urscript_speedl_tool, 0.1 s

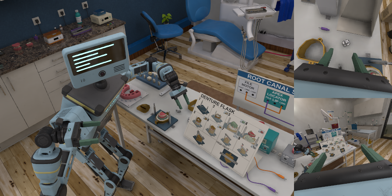R -278 695 704, 99 7 12, 13 -13 -98, 110. L 155 1027 1238, 36 82 -45, -79 1 -61, 60. Base. Camera 1969, -6 61 79, 100 9 0

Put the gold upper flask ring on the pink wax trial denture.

speedl(in_tool([0.000, 0.000, 0.000, 0.00, 0.00, 0.00]), a=5) # right
rq_move(0) # right
speedl(in_tool([0.031, -0.070, 0.022, 0.39, -0.09, -0.56]), a=5) # left
rq_move(116) # left
set_base([0.000, 0.000, 0.00])
